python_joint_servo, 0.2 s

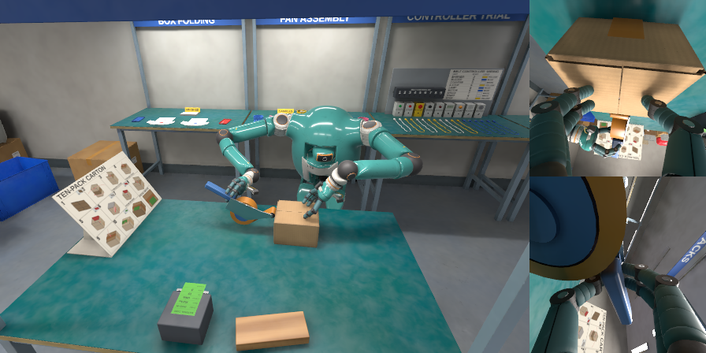R joints 79 76 -74 115 -33 -66 95, 665 -266 169, 100 0 9, -8 34 94, 16, tips 0 -20 146, 12 12 146, -12 15 146. L joints 99 57 -59 89 -76 66 65, 582 41 127, 7 -58 -81, 97 22 -8, 66, tips 0 42 146, 12 -41 147, -12 -41 146. Torso joints 375. Base. Camera 1510 233 765, -82 -33 -46, -37 93 -1
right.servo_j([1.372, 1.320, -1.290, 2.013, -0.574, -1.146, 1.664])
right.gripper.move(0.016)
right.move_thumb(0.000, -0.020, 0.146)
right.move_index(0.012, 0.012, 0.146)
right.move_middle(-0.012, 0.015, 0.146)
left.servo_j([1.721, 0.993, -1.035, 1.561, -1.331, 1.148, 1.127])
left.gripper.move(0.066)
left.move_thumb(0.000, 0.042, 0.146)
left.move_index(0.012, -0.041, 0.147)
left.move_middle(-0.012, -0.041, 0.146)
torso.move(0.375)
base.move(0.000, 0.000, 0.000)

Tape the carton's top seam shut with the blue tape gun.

right.servo_j([1.401, 1.338, -1.292, 2.054, -0.560, -1.164, 1.562])
right.gripper.move(0.001)
right.move_thumb(0.000, 0.006, 0.133)
right.move_index(0.012, -0.001, 0.141)
right.move_middle(-0.012, -0.003, 0.139)
left.servo_j([1.714, 0.982, -1.042, 1.544, -1.332, 1.149, 1.117])
left.gripper.move(0.070)
left.move_thumb(0.000, 0.046, 0.146)
left.move_index(0.012, -0.040, 0.147)
left.move_middle(-0.012, -0.041, 0.147)
